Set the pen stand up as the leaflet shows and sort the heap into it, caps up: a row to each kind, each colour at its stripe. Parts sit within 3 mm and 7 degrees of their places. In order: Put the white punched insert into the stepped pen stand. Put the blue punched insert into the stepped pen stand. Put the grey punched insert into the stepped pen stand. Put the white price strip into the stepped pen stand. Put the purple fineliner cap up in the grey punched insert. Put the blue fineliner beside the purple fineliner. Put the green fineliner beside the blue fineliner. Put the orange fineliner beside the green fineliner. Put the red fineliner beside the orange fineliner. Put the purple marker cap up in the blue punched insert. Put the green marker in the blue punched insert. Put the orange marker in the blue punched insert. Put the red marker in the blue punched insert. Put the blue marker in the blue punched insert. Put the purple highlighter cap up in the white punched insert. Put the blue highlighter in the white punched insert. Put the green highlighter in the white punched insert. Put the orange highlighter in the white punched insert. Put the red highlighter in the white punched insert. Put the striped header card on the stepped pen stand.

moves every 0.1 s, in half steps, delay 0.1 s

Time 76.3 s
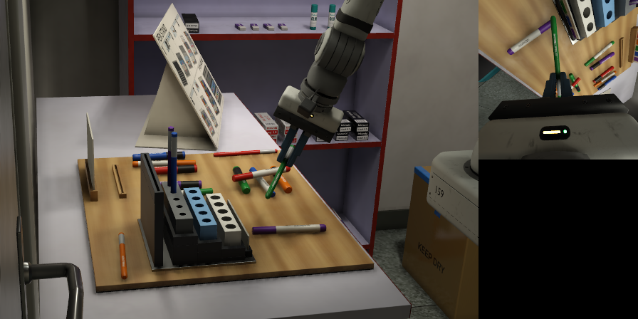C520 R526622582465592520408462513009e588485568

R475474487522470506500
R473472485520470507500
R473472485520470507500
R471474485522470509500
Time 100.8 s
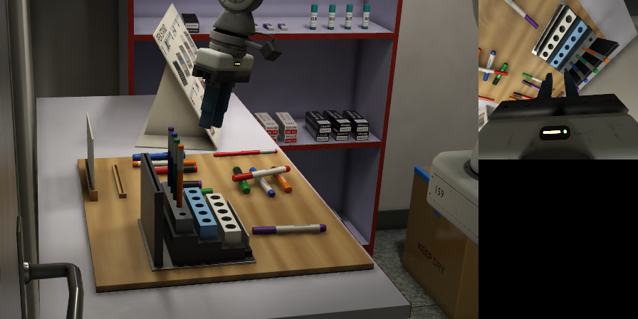C520 R494604572481597489441479422023e578490572

R520516565490536497500
R521516567490536497500
R521518567490536497500
R523520568490536497500
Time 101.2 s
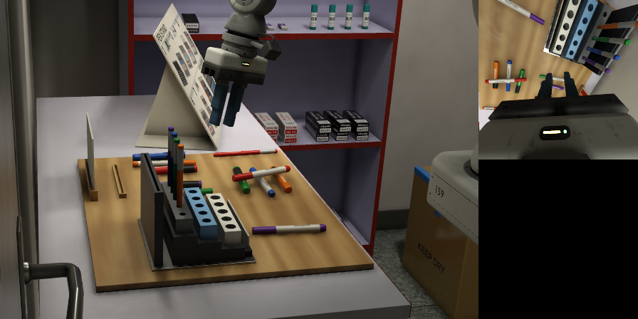C520 R499608587479597487422475443023e579491578

R522522571492536496500
R522522571492536496500
R522522571490536497500
R522522571490536497500
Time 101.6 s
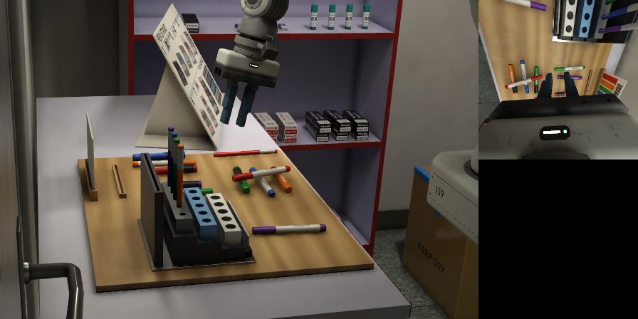C520 R504613602478596485409474468023e579492587

R522524571492536496500
R521526573493536498500
R521524573492536499500
R522524571490536497500
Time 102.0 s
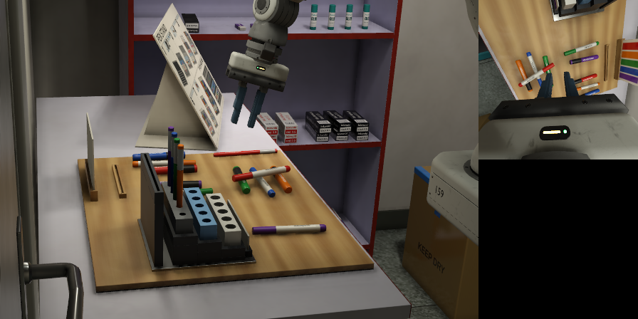C520 R508618618475596485403474496023e578495596

R521524570490536497500
R521526567492536496500
R520524565492538496500
R519524564490536497500
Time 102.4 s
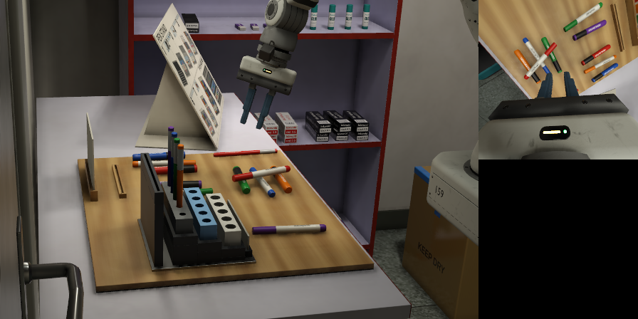C520 R513624633473595485406477525023e578500605

R519524561490536497500
R518526559490536497500
R517526555493536498500
R516524553493536498500
